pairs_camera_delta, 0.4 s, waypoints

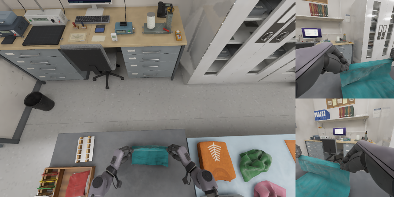R 132 327 727, -68 5 73, -3 -100 3, 0, tips 14 40 125, 20 48 125, 5 48 125, -12 43 56, -28 40 51. L -101 333 722, 64 -1 77, 6 100 -3, 0, tips 14 -42 125, 21 -49 125, 5 -49 126, -12 -43 55, -28 -40 51. Base. Camera 1732, 0 -41 -91

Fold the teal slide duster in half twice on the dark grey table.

R: position x=-1 y=-33 z=+7 rotation rx=-0.1 ry=+0.3 rz=+0.0 grip=+1 thumb thumb_x=+4 thumb_y=+24 thumb_z=-10 index index_x=-1 index_y=-10 index_z=-5 middle middle_x=+0 middle_y=-10 middle_z=-6 ring ring_x=+0 ring_y=+0 ring_z=+0 little little_x=+0 little_y=+0 little_z=+0 | L: position x=-2 y=-32 z=+7 rotation rx=-0.2 ry=+0.0 rz=+0.0 grip=+1 thumb thumb_x=+4 thumb_y=-23 thumb_z=-10 index index_x=-1 index_y=+10 index_z=-4 middle middle_x=+0 middle_y=+12 middle_z=-7 ring ring_x=+0 ring_y=+1 ring_z=+1 little little_x=+0 little_y=+0 little_z=+0 | base forward=+0 left=+0 turn_left=+0.0
